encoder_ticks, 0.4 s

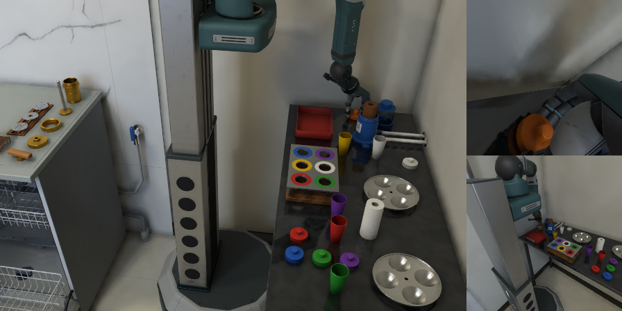R joints -34 85 94 -36 0, 466 292 878, 0 0 -100, 83 55 0, 46, tips 15 15 124, 21 76 126, 4 76 126. Torso joints 964. Camera 242 -1271 1766, -13 80 -58, 99 16 0
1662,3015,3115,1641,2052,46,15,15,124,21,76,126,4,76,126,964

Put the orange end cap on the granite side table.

1663,3022,3107,1641,2051,55,15,9,124,21,82,126,4,82,126,964
